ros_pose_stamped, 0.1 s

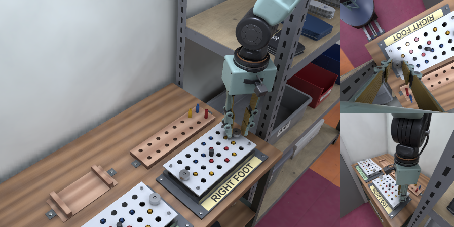R 675 357 935, 0 0 -100, 41 91 0, 37. Base. Camera 153 950 1688, 61 -41 -68, -54 -84 1
pose: {position: {x: 0.6749, y: 0.3572, z: 0.9352}, orientation: {x: -0.209, y: -0.978, z: -0.001, w: 0.000}}
gripper: {position: 0.0370}
base: {forward: 0.0000, left: 0.0000, turn_left: 0.000}

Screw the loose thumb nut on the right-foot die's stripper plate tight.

pose: {position: {x: 0.6749, y: 0.3571, z: 0.9352}, orientation: {x: -0.033, y: -0.999, z: -0.001, w: 0.000}}
gripper: {position: 0.0371}
base: {forward: -0.0001, left: 0.0000, turn_left: 0.000}
